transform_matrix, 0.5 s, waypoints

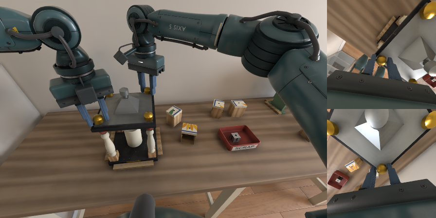R 528 -5 215, 0 0 -100, 59 81 0, 31. L 395 135 215, 0 0 -100, 44 -90 0, 31. Base. Head -7 39. Camera 115 -10 458, 77 -9 -63, -12 -99 0
right matrix: -0.808 0.589 -0.002 0.528 0.589 0.808 0.003 -0.005 0.003 0.001 -1.000 0.215; gripper: 0.031
left matrix: 0.897 0.442 0.001 0.395 0.442 -0.897 0.000 0.135 0.001 0.001 -1.000 0.215; gripper: 0.031
base: 0.000 0.000 0.000
head: -0.122 0.680

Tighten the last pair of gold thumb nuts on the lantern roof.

right matrix: -0.997 0.080 -0.002 0.528 0.079 0.997 0.003 -0.005 0.003 0.003 -1.000 0.215; gripper: 0.022
left matrix: 0.538 0.843 0.002 0.395 0.843 -0.538 0.000 0.134 0.001 0.001 -1.000 0.215; gripper: 0.021
head: -0.120 0.680
